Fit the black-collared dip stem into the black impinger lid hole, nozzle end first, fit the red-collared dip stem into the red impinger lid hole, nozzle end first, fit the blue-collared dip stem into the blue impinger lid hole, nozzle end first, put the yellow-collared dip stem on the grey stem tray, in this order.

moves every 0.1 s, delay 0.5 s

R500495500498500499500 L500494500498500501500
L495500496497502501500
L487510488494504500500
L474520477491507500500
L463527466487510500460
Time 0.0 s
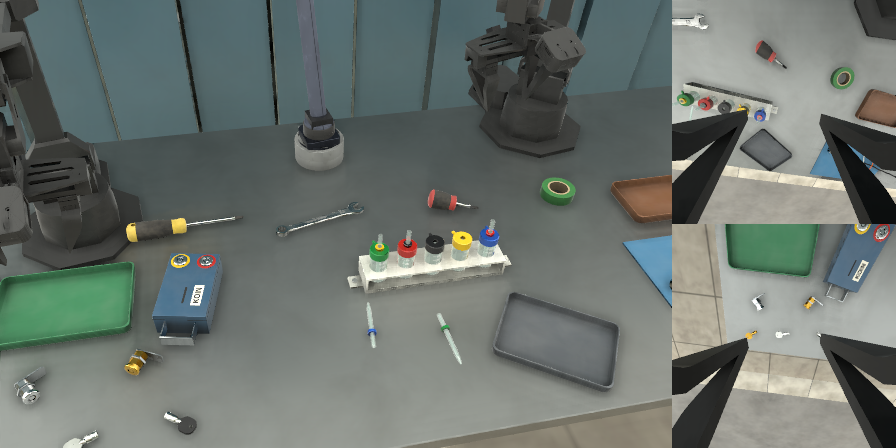C542 R415624368500600501594500535066 L563623451501600501594499535066

L455530460485511500460
L451530457484512500461
L449529457484512500500
L448529458484512500500
L449529458483512499500
L449530458482512499500
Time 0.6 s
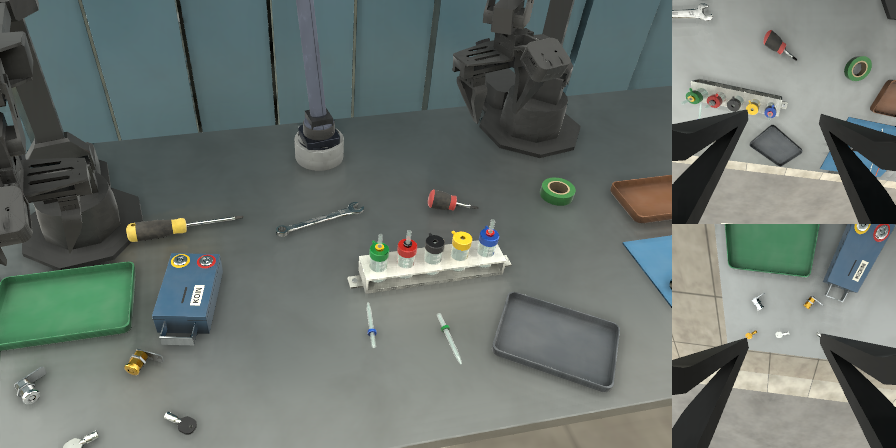C542 R415624368500600501594500535066 L558628446501600494595501530061

L453528461484511498500
L459524466486509499500
L469517474
L480510483
L489503489496501501500
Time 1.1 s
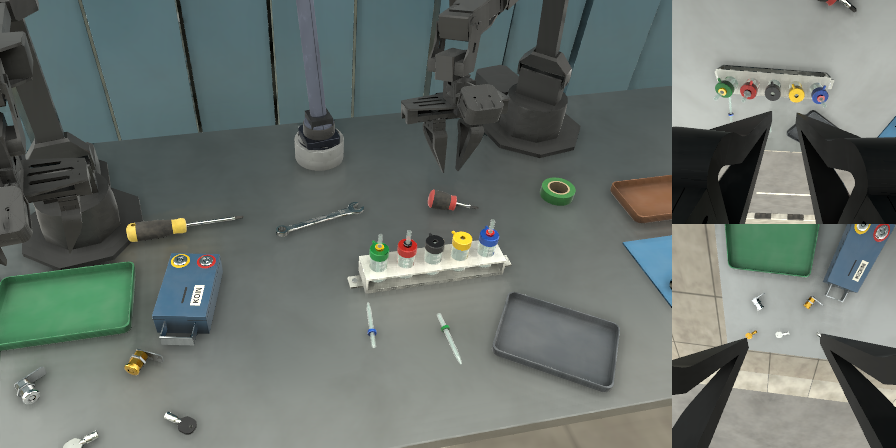C542 R415624368500600501594500535066 L540642430500597475599504515022

hold
L495494496
hold
hold
hold
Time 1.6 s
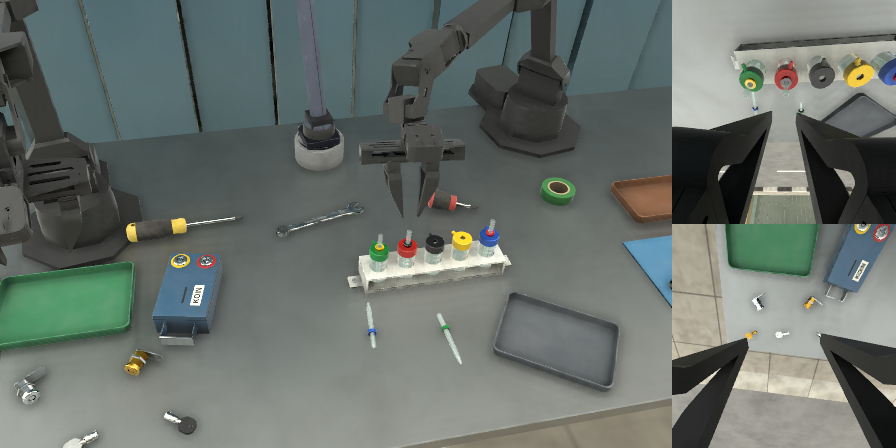C542 R415624368500600501594500535066 L527653418500592462600502504022

hold
L502492498496500503500
L506495500494500504500
L508510502496500503500
L507516501497500502500
L504512500
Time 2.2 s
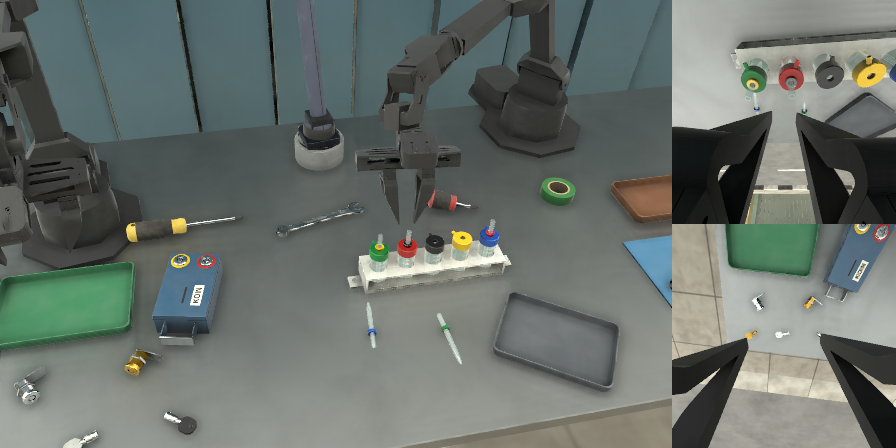C542 R415624368500600501594500535066 L526655418500592461600501504022

L502506499
L501501499
L501497498498500501500
L500494498
hold
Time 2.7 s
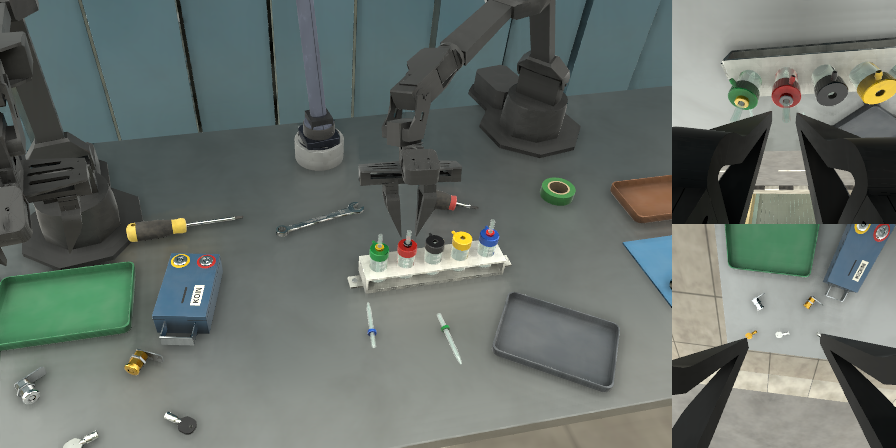C542 R415624368500600501594500535066 L528663418500592461600502504022

L500493498498500501493
hold
hold
L500493498498500501494
hold
L500492498499500501497
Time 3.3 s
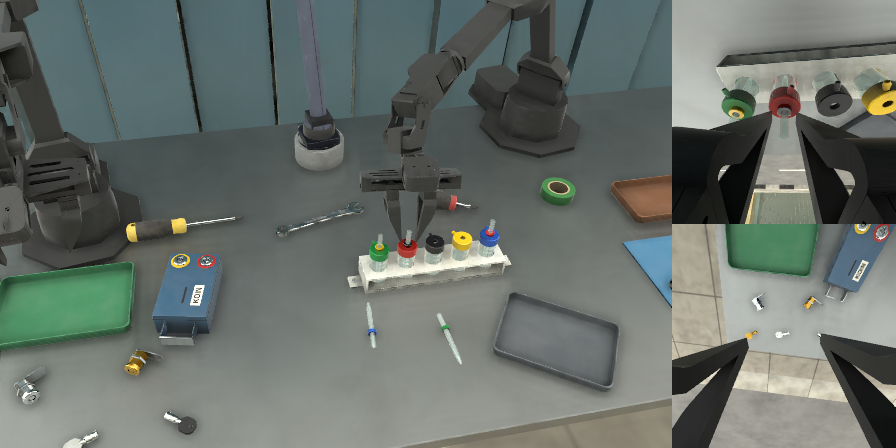C542 R415624368500600501594500535066 L528666419500592460600502504022

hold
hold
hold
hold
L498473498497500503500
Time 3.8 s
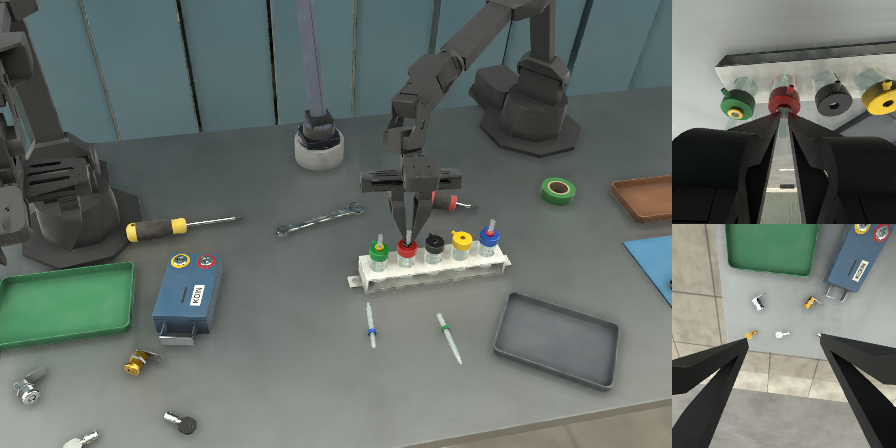C542 R415624368500600501594500535066 L528666419500592460600502503006

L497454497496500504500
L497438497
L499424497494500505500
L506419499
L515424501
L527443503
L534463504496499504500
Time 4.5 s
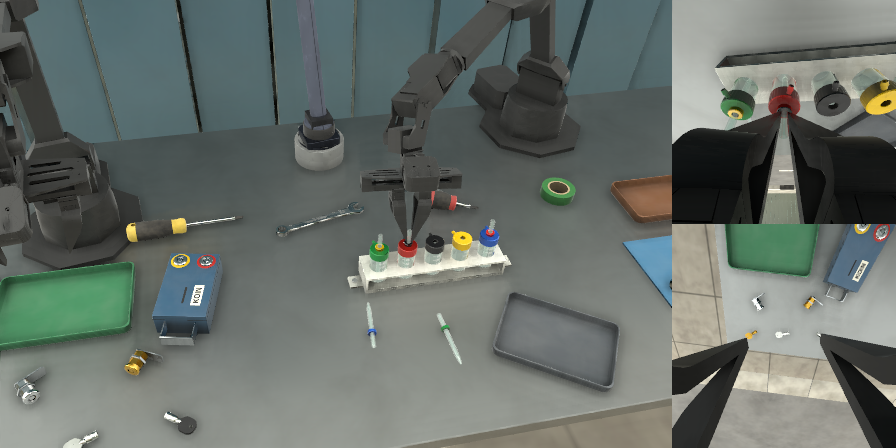C542 R415624368500600501594500535066 L528665419500592461600501503006

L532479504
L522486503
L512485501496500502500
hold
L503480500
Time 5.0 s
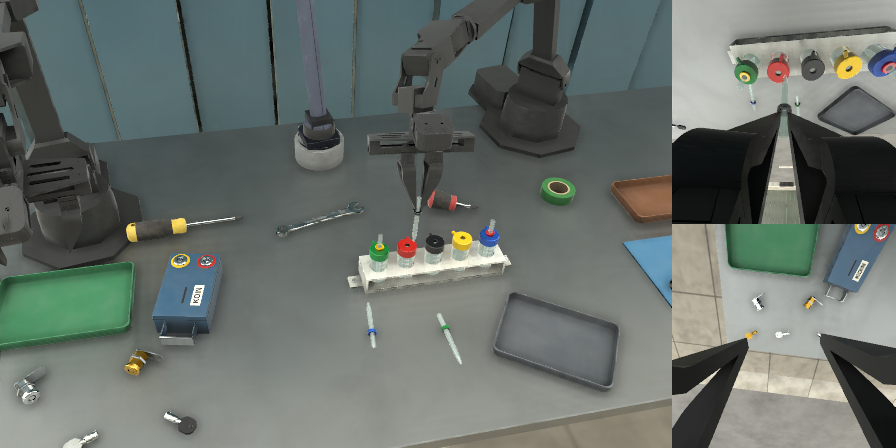C542 R415624368500600501594500535066 L531648419499591459600503503006

hold
hold
hold
hold
L501482501
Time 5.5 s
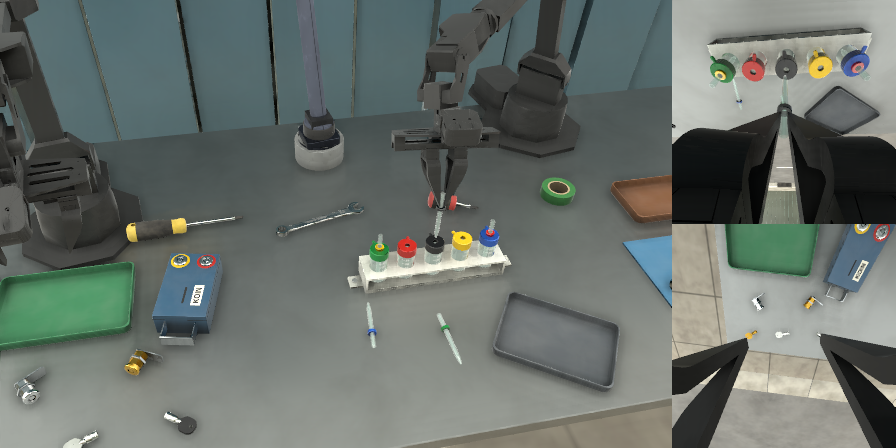C542 R415624368500600501594500535066 L539648420499592460600502504006

L500487502
L500498501497500502500
L500507501498500501500
L500510500
L500510499
L500507499
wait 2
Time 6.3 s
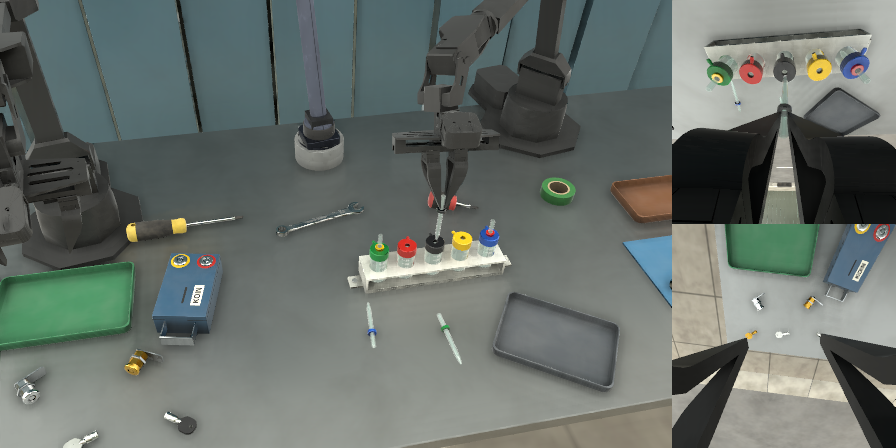C542 R415624368500600501594500535066 L539650421500591460600502504006

hold
L500508499500499501500
L500518499
L501525498501499501500
L501525497
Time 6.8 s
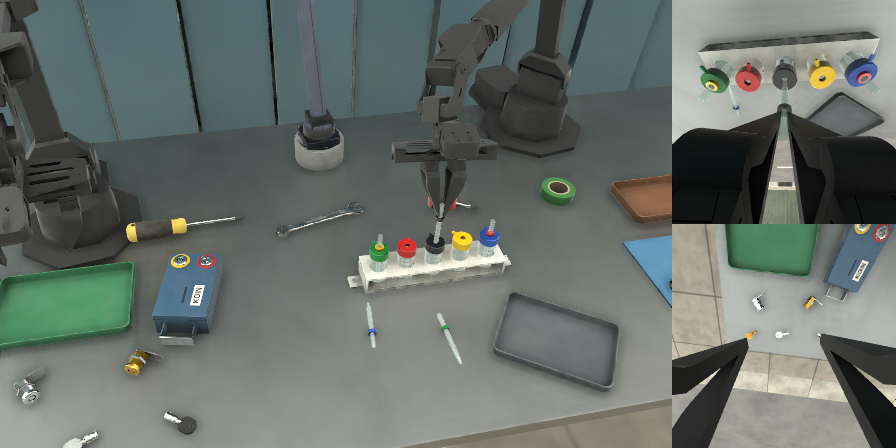C542 R415624368500600501594500535066 L539654421499591459600503504006

L501521497
L500516498
hold
L500503499
hold
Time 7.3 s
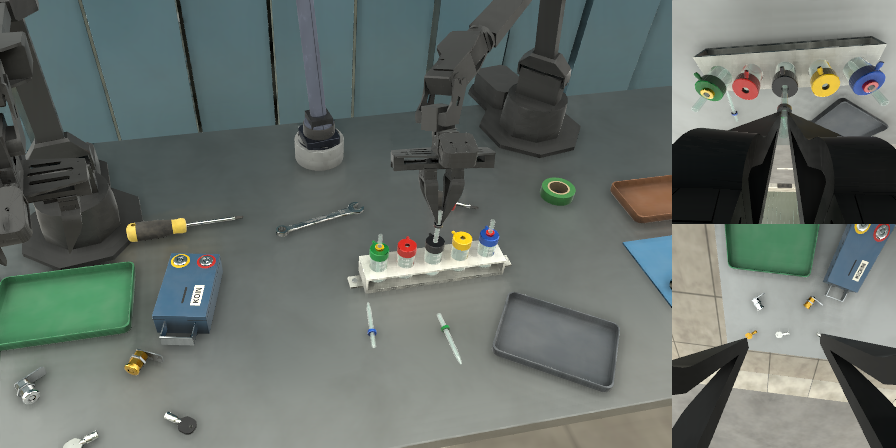C542 R415624368500600501594500535066 L539659421499592460600503504006

hold
L499498498499501500514
hold
hold
L499496498
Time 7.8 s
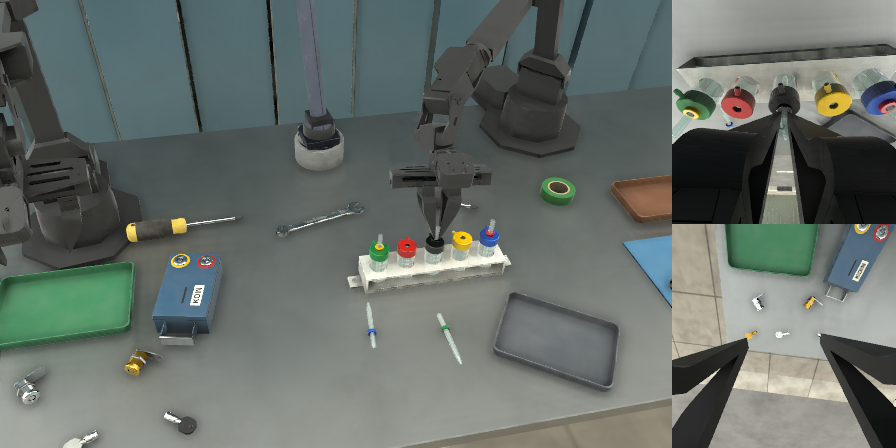C542 R415624368500600501594500535066 L539666421499592461600503505006

hold
hold
L499472499497500502500
L501451500496501503500
L513439502
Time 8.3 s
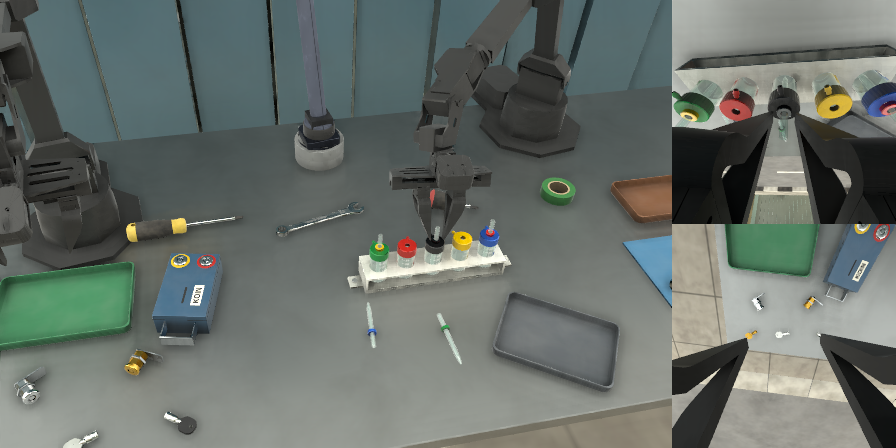C542 R415624368500600501594500535066 L539666421499592461600503505020

L528433503494500504503
L546446504
L557466507494499503500
L554486507
L543501505494500502500
L527516503496500501500
L514525502498500500500
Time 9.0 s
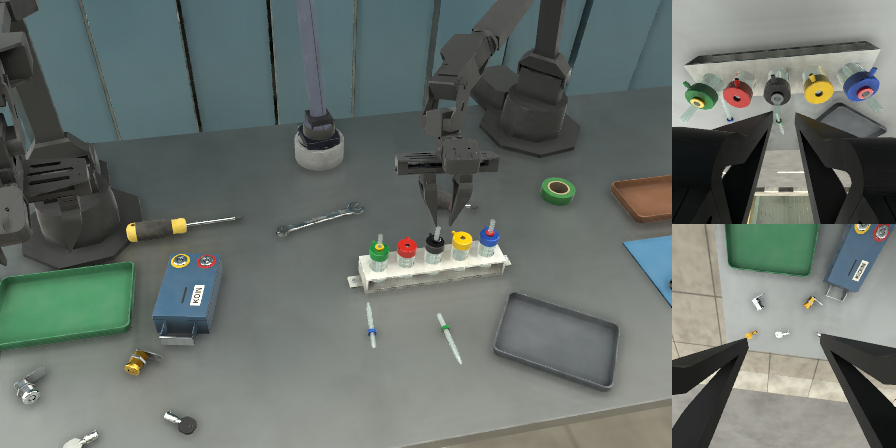C542 R415624368500600501594500535066 L542658422499592461600502503020

L506522501
L502518500
L501512499
hold
L501501498
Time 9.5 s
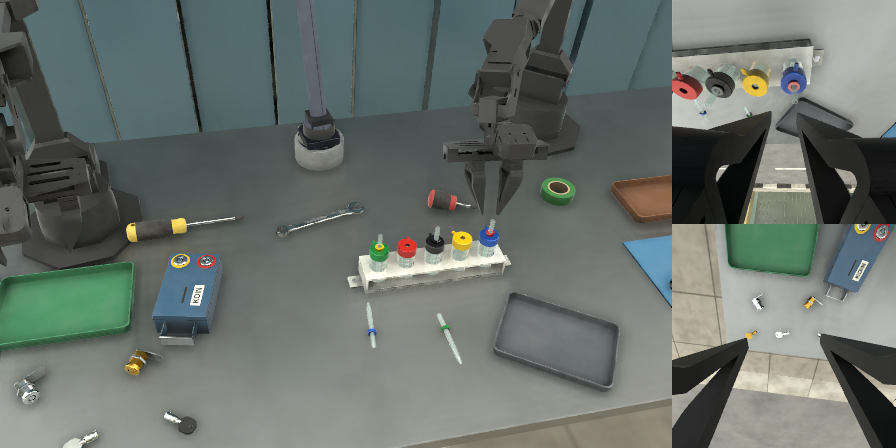C542 R415624368500600501594500535066 L560657425499591459600503504023

hold
L501499498499499500493
hold
L501498499499499500493
L500498499499500501494
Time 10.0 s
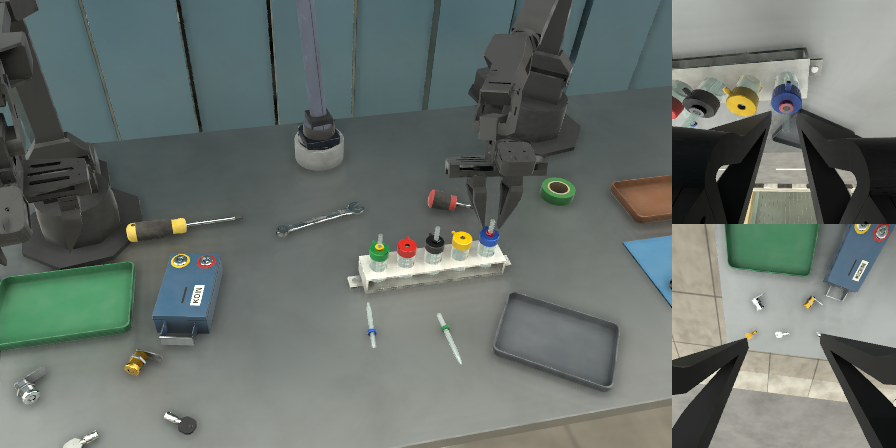C542 R415624368500600501594500535066 L561664425499591458600503504023

L500497499500500501496
hold
L500497499499500500497
L500497499499500500500
hold
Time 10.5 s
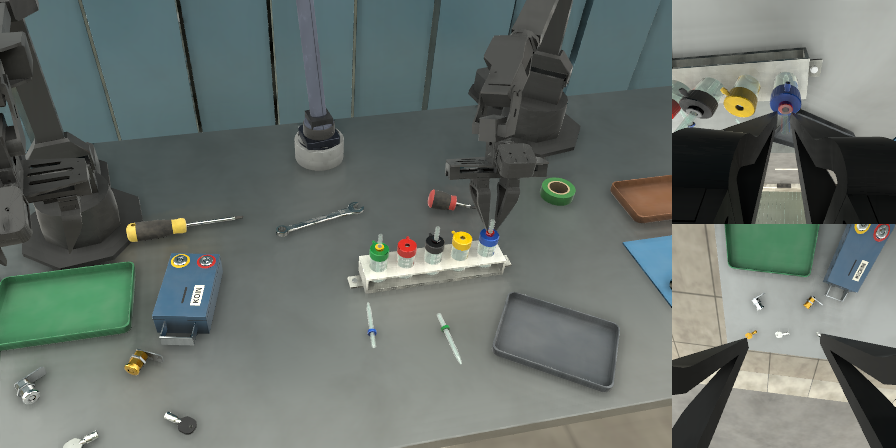C542 R415624368500600501594500535066 L562665425500591458600503504012

L500497499499500500504
hold
hold
hold
hold
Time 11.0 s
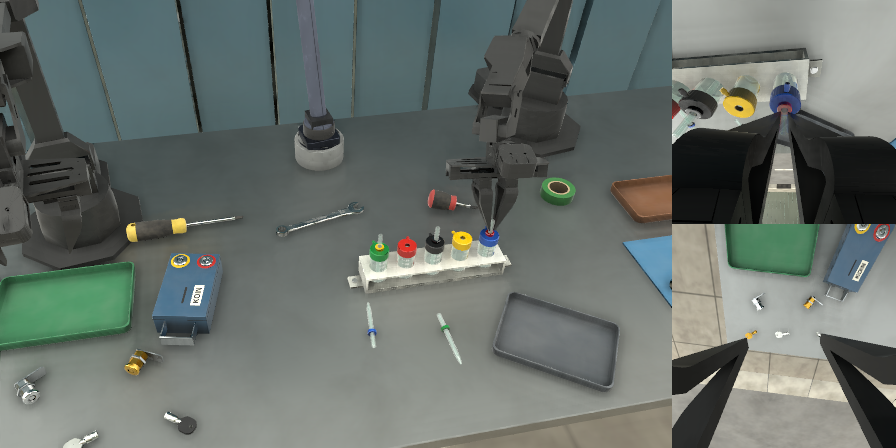C542 R415624368500600501594500535066 L562665425499591458600503504006

L498481498498500501500
L496465498496500502500
L496450498496501503500
L496437498
L495431498
L491432498
L477441495497500502500
L461451492498501501500
L446461490
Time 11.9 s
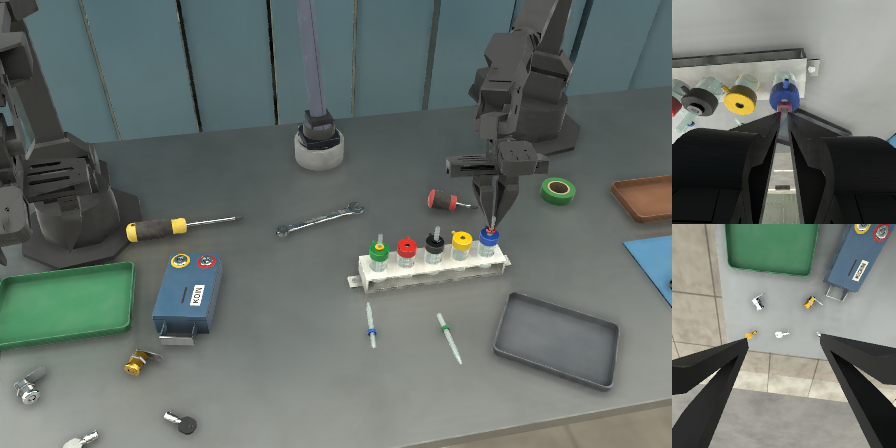C542 R415624368500600501594500535066 L562662425500591459600502505006

L438475488
L434485488
L436495489499500500500
L447509492
L461520494
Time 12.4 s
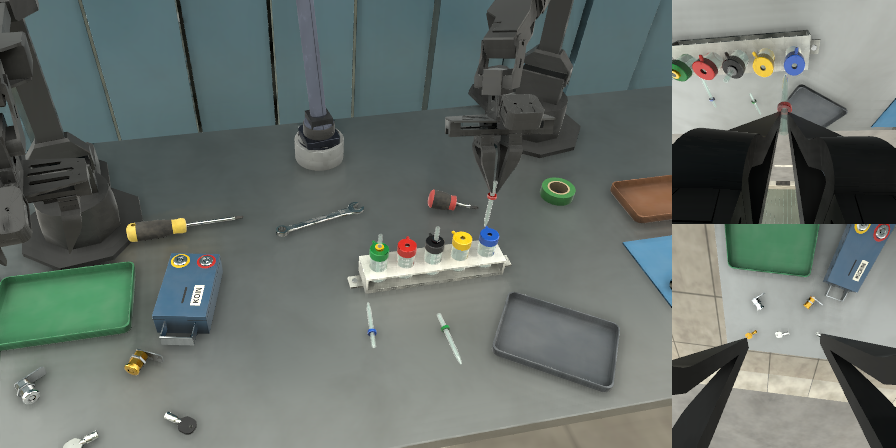C542 R415624368500600501594500535066 L557643424498591458600504504006

L477520496
L487514496
hold
hold
L499498499499500500500
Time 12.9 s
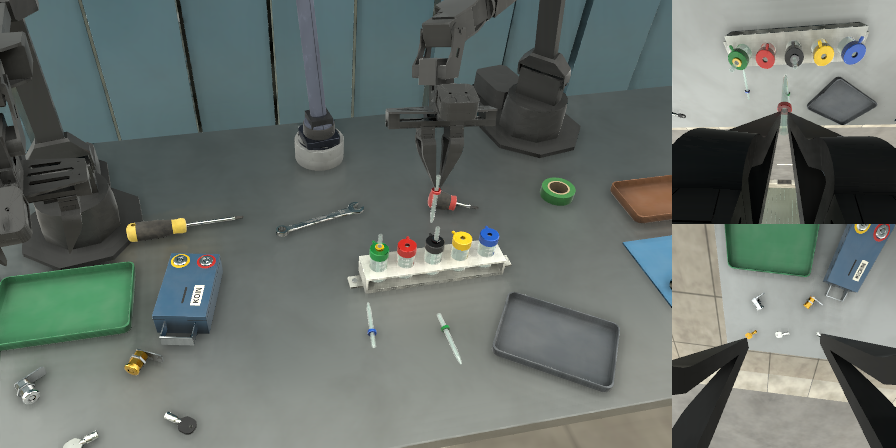C542 R415624368500600501594500535066 L534640420499591459600503504006

hold
hold
hold
hold
L499498500
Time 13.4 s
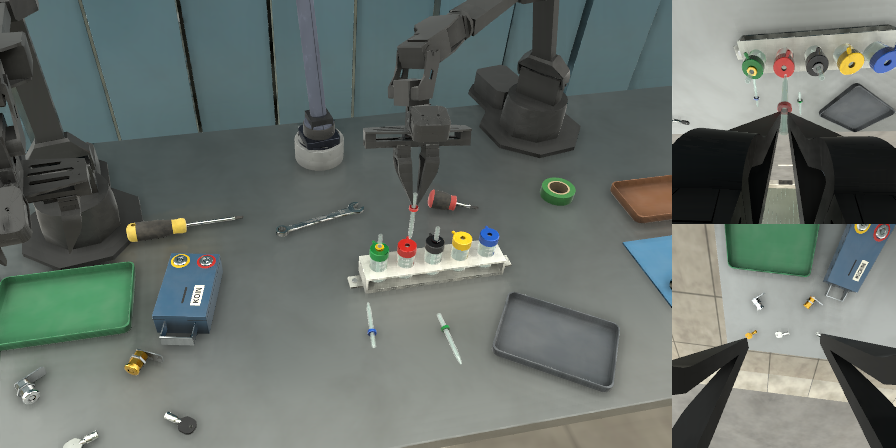C542 R415624368500600501594500535066 L528646419499591459600503504006

L498501500
L498504500
L497507500
L498508500
L498509500
L499509499
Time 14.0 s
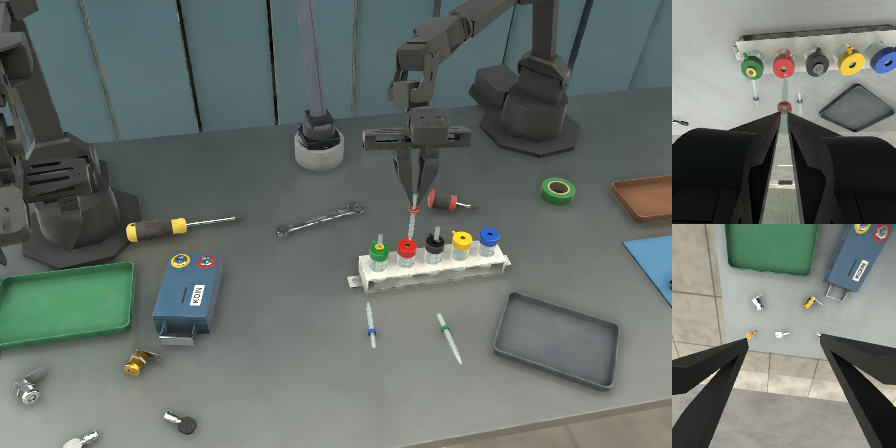C542 R415624368500600501594500535066 L528647419499591459600502504006

L499509499
L499506499
hold
hold
hold
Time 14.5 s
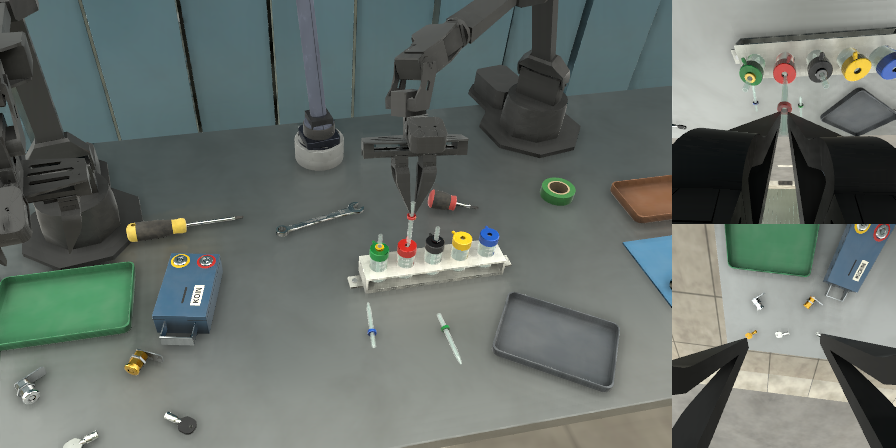C542 R415624368500600501594500535066 L528651419500591459600502504006

L500507498499500501500
L501518498500499501500
L501525497501499501500
L501526497
L500521498
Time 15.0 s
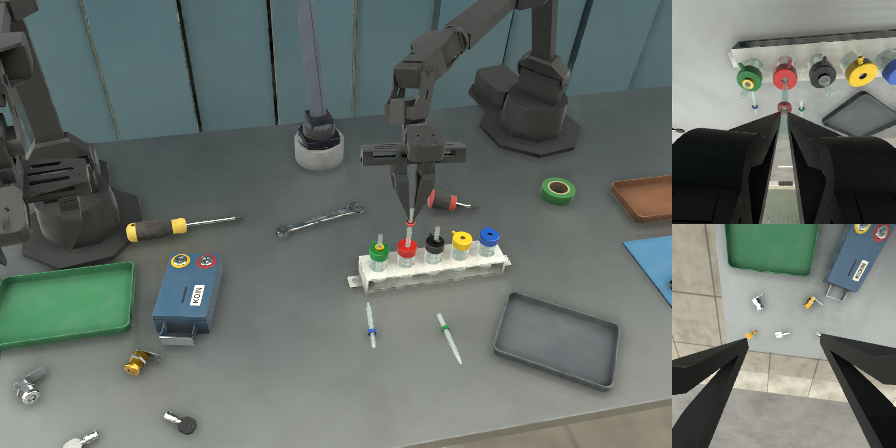C542 R415624368500600501594500535066 L528654419499591459600502504006

L500516499
hold
hold
L500499498
hold
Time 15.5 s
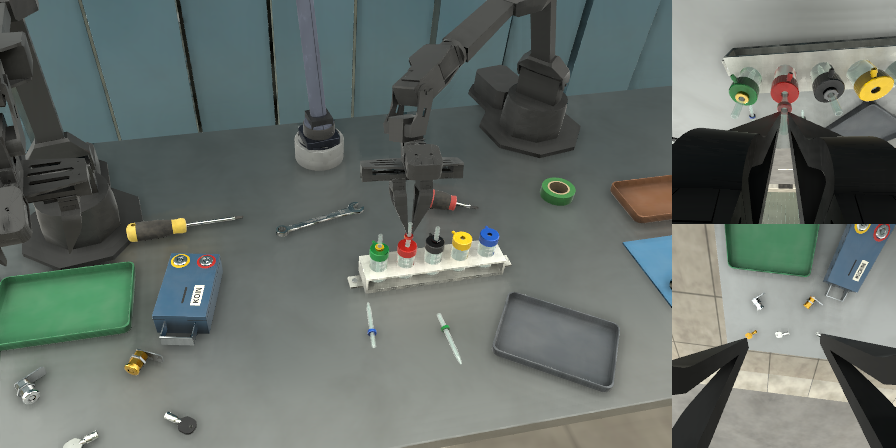C542 R415624368500600501594500535066 L528662418500592460600502504006

L500499499499500501514
hold
hold
hold
hold
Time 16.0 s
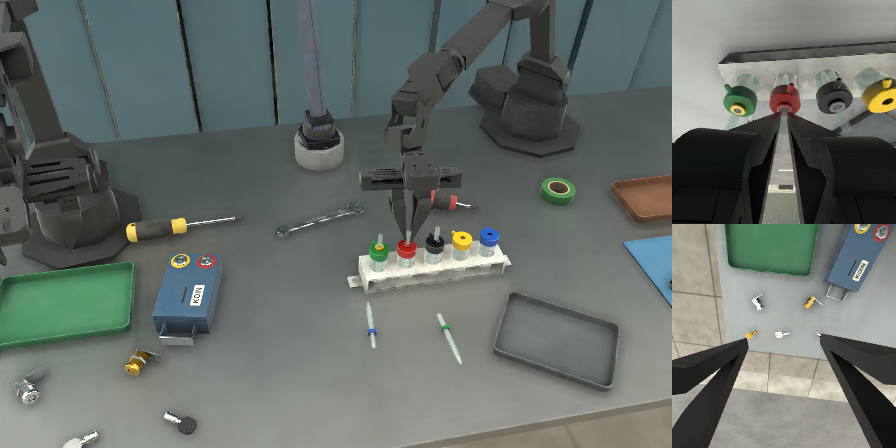C542 R415624368500600501594500535066 L528665418499592460600503504006

hold
R512503502501487498500 L500474498498500502500
R526512503504473497500 L502454498497500503500
R543521504505459494500 L515440501
R554527503506451493500 L531433506495500505500
R560529504505447491500 L549436511
R564531505504446489500 L562449517495499504500
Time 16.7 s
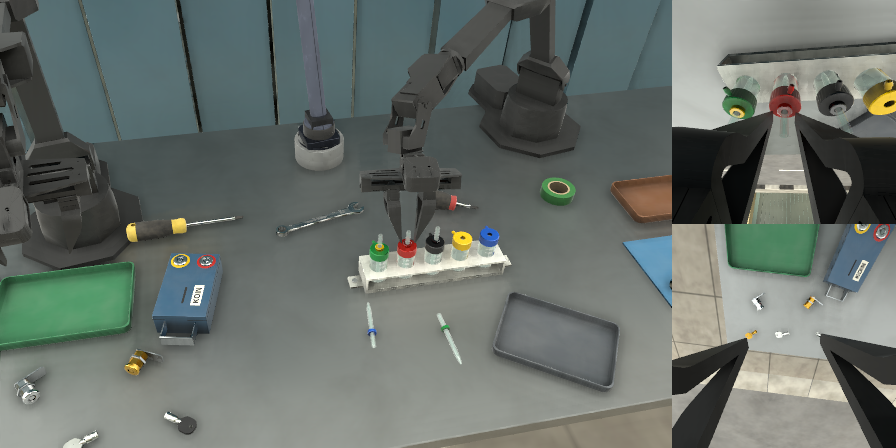C542 R415624368500600501594500535066 L528666418499592460600503504020

R566530505503446487500 L568459520
R568531504502447486474 L570465522
R570531504502447485500 L572468523496500502500
R571531504501447484460 L573471523
R572531505500448482500 L573474523
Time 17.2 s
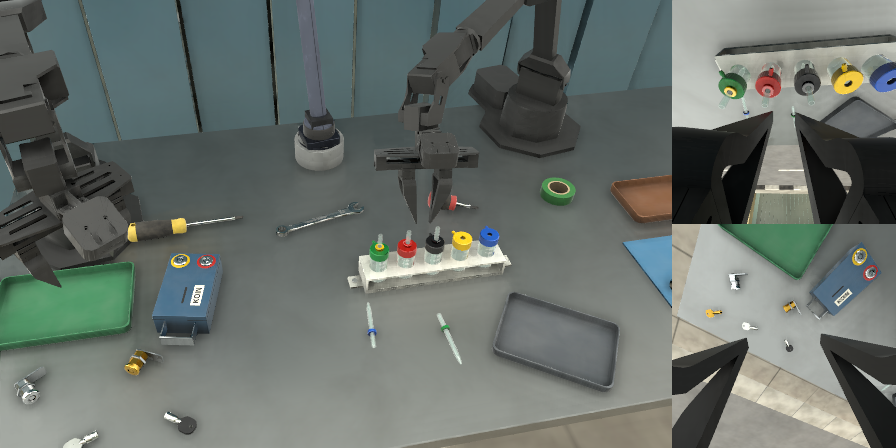C542 R429632370504600509564491576066 L535655421499592461600503503020

R572532506500448481500 L573476523496499502500
R571532506499448479500 L573478523
R569531505499449479500 L571480523
R566530506498449477500 L568483521
R563529507498450477500 L563486519496499501500
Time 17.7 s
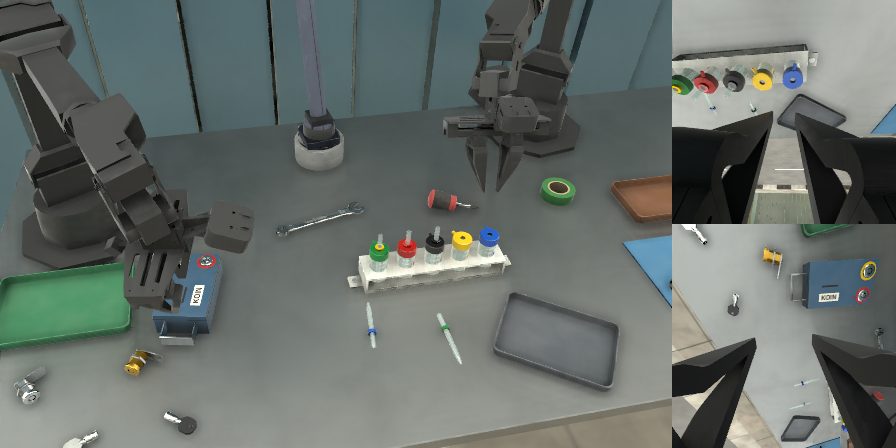C542 R454645373510597520494481598046 L561647429499592460600503503020

R560527507497450475500 L552489514
R558524506496452474500 L540491510495498501500
R554522506496454474500 L525491506
R550520506496458475500 L513491503
R546519507497469481500
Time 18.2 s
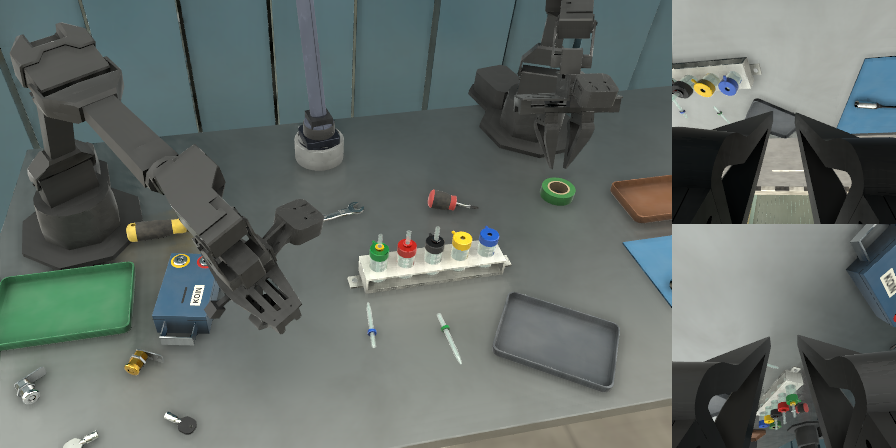C542 R479659376517593531427491568025 L588643438498592460600503503020

R541517507498482488500 L502491500497500500500
R532512505
R523506504
hold
R508496501499500498500
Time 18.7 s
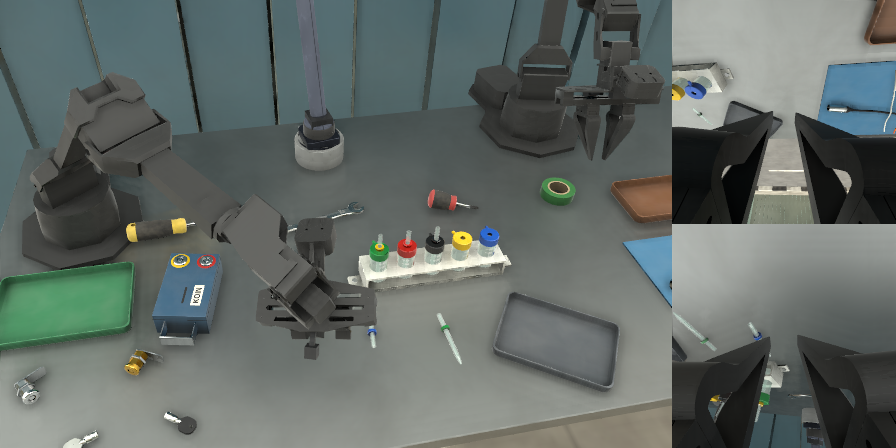C542 R500670378523588542403522508025 L603642443498591459600504504020

R505493500
hold
hold
R506486504497502496500
R508481509496504495500
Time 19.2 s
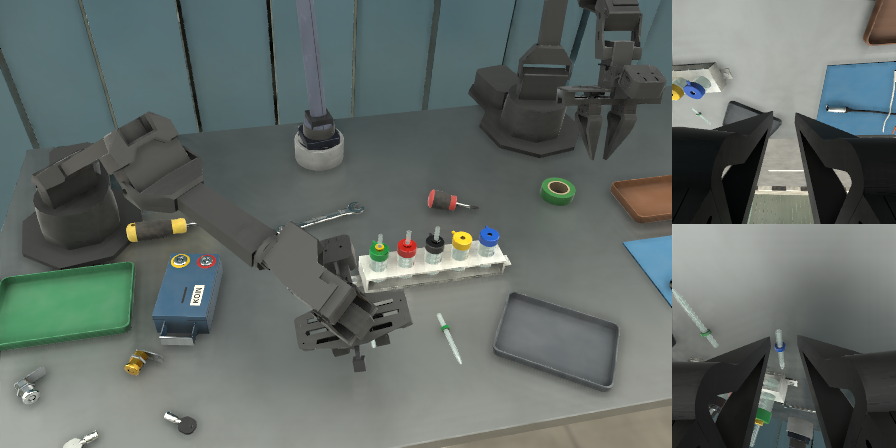C542 R511678380524586544405530493025 L603642443498591459600504504020

R510479515496505494500
R513474516495506493494
R511486515497504495500
R508501513499503498500
R507504510
R508503508
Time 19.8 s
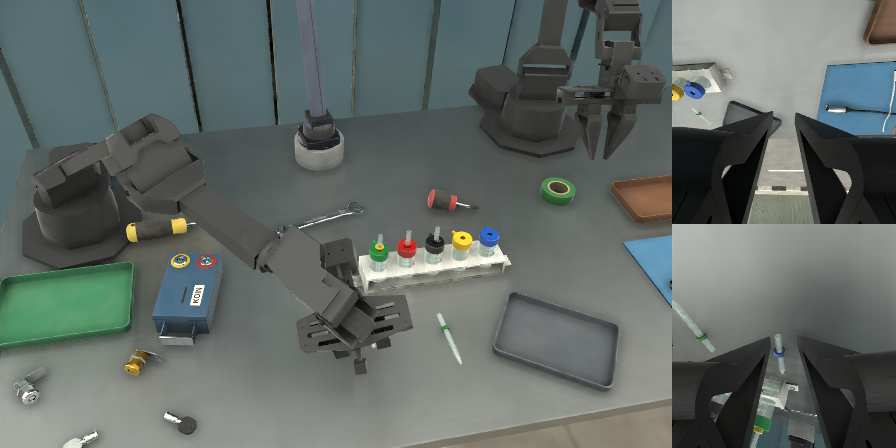C542 R511681381524586544405529495025 L603642443498591458600504504020

R508506509
R509509510
hold
hold
R508510510500498499493
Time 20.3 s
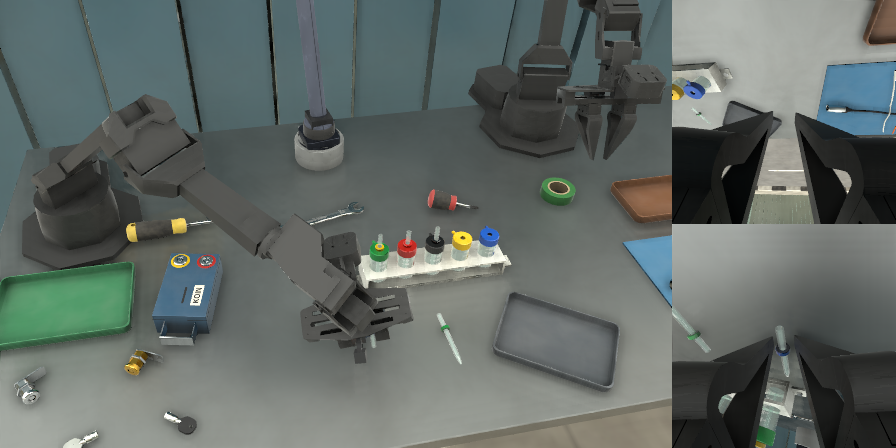C542 R513683386528587542405531499019 L603642443498591458600504504020

hold
R508509510500498499493
R507509510500498499495
R507508510500498499496
hold
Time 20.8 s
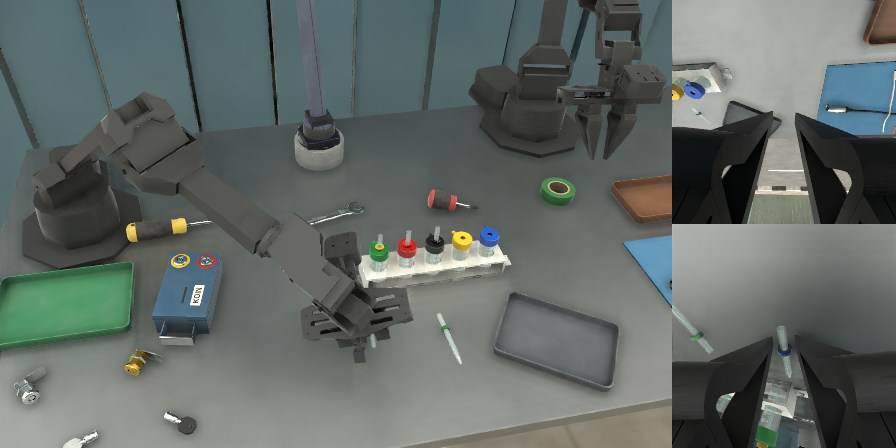C542 R513683386529587541405531501020 L603642443498591458600504504020

R506508510501498500497
hold
hold
R505508509501498500504
hold
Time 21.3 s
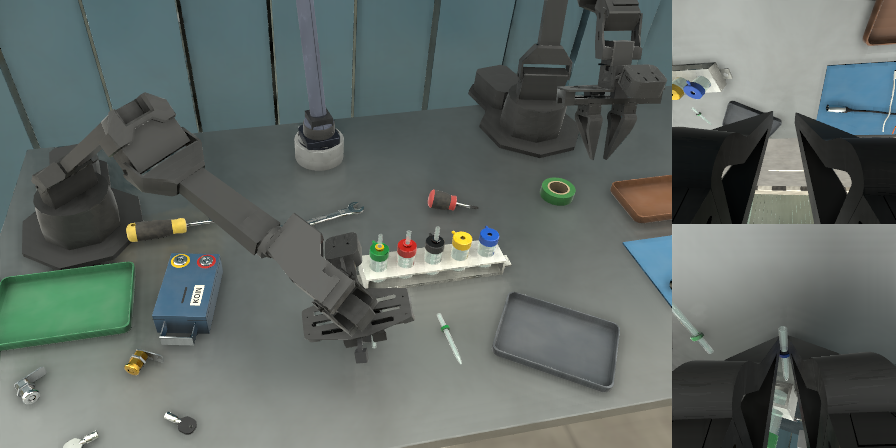C542 R514683386530586541405532500007 L603642443498591458600504504020

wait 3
R505488506
R507468504500498501500
R512447508
R517431511499499499500
R523427519
R527426526497499495500
R532425530489495489500
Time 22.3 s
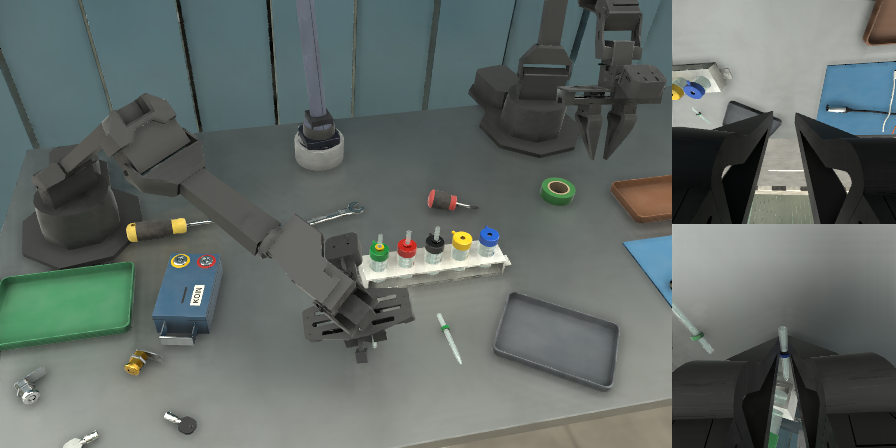C542 R514683387529586541405532500006 L603642443498591458600504504020

R535426530481492481500
R537425530472489475500
R538419529467488470500
R537425530464488470500
R537434529463489472500
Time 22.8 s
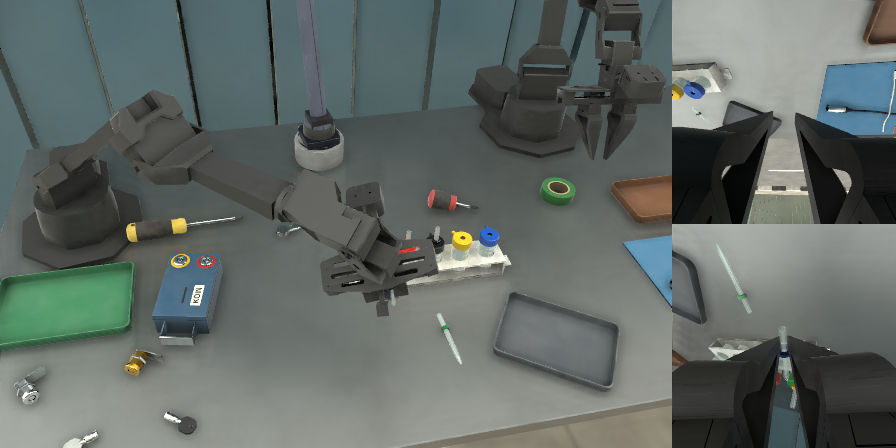C542 R521663392528587542405531500006 L603642443498591458600504504020

R537442529462489475500
R536446530461489477500
R535449531460490479500
R534454530460491482500
R534469529460491486500
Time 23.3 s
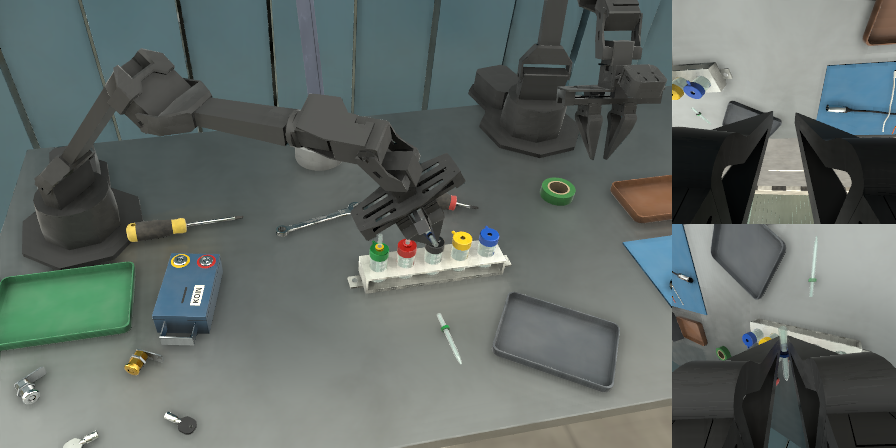C542 R534647403547587518418550472006 L603642443498591458600504504020

R532484527459492489500
R530494524458492492500
R527503522459494495500
R525505520463495496500
R522504518469496496500
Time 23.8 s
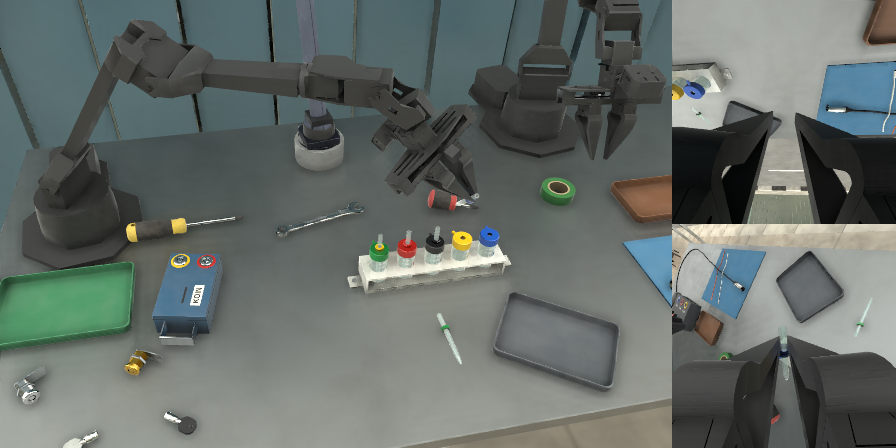C542 R549639414565574485435544438006 L603642443498591458600504504020

R516506514479497498500
R510505509
R505500505
hold
hold
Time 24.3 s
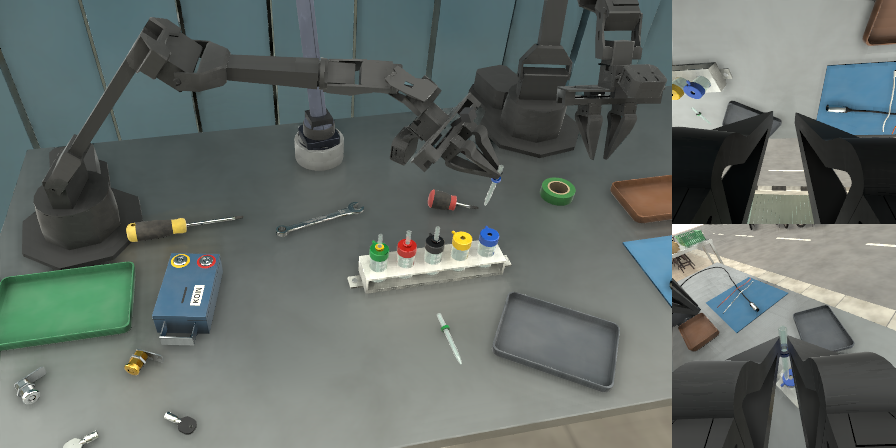C542 R559639422573553457443512418006 L603642443498591458600504504020

hold
hold
hold
hold
R499484499496500494500
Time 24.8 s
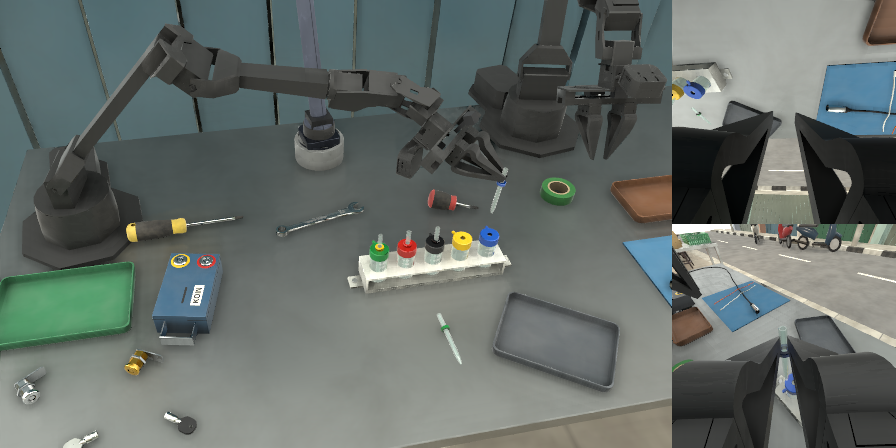C542 R562644424574546451445501417006 L603642443498591458600504504020

R497479497493500490500
R497493495491500491500
R497505495490499493500
R498503497
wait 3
R501493501499499499500
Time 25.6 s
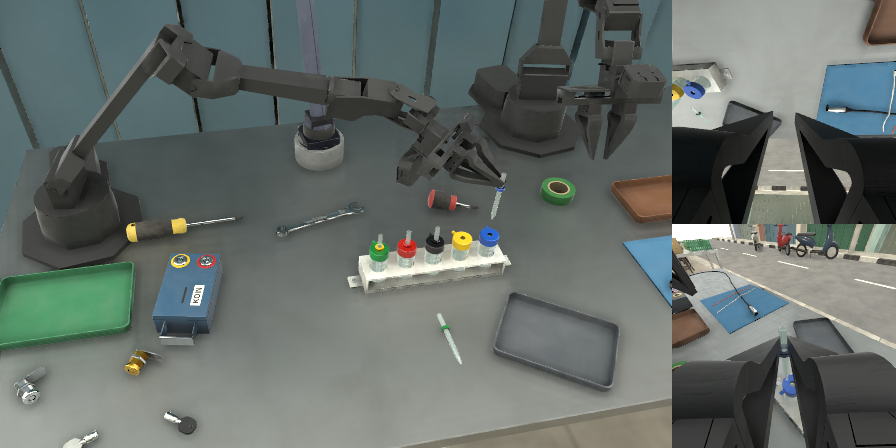C542 R561646423575541448444499417006 L603642443498591458600504504020

hold
hold
R501494498501500499500
R501496496503500499500
R501501495505500499500
